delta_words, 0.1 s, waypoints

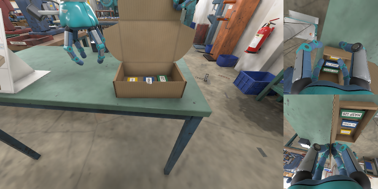R 117 -5 451, -41 89 19, -66 -15 -74, 1, tips 0 -7 122, 7 0 123, 0 7 122, -8 0 122. L -154 117 318, -1 100 0, -85 0 52, 59, tips 0 36 123, 36 0 123, 0 -36 123, -36 0 123. Base. Head 0 40. Camera 268, 0 64 77, 100 0 0

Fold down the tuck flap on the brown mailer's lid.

R right 1 down 9 near 10 tipaway 29 close 1t500523482i465500467m500467469r533500469 L right 0 close 1t500500500i500500500m500500500r500500500 B500500500 E498500
